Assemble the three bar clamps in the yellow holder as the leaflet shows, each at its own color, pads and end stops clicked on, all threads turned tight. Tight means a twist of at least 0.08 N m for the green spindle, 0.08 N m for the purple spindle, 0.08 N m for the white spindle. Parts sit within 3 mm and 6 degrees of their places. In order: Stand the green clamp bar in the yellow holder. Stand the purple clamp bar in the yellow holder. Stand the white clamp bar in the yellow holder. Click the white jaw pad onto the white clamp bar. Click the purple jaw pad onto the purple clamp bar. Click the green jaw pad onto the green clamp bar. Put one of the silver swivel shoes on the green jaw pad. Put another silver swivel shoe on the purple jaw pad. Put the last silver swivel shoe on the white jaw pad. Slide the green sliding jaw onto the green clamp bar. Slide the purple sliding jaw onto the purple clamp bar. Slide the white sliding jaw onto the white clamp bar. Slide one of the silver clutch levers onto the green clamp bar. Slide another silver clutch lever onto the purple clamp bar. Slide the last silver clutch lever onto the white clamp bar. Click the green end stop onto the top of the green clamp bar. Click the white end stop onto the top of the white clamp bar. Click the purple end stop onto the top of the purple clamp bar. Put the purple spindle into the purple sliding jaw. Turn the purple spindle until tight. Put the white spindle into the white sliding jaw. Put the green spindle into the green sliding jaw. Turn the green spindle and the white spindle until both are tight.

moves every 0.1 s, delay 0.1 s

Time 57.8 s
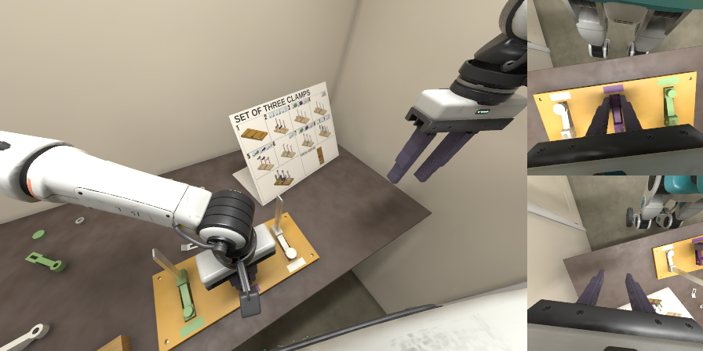C546 R574572317499600500400500491050e630531273 L488621280500600499412500452026e417530284

L500500500500500500516
hold
hold
hold
hold
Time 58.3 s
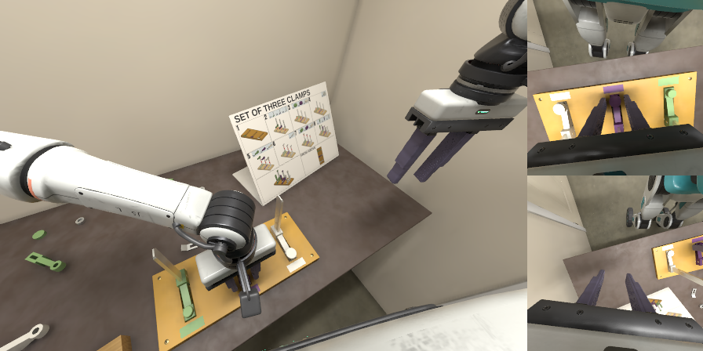C546 R574572317499600500400499491050e630531273 L488621280500600499412500452042e417530284

hold
L500489500
L499475500500500500513
L497461500
L494451499
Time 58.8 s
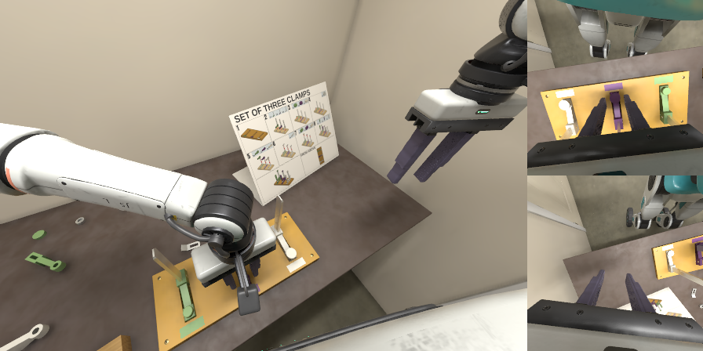C546 R574572317499600500400499491050e630531273 L488615280500600499412500452042e416527283

L488446497500499500500e483468485
L480445496500498500500
L470449495499497500500
L460456494499496500500
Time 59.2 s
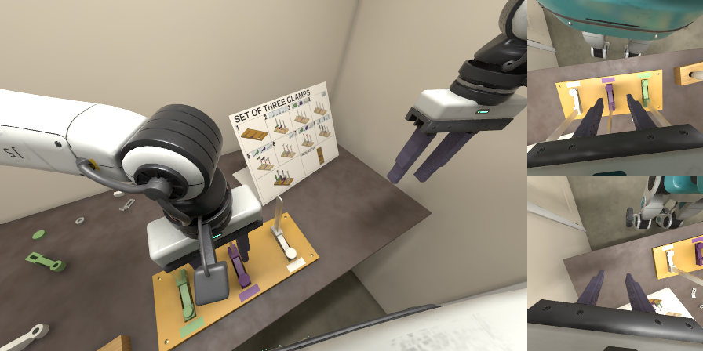C546 R574572317499600500400499491050e629531273 L481589279501600500413501450055e408514276

L450470495499495501500
L443483497499495501500e452503458
L439492501499494501500e452510453
L438498504500494501500e458516452
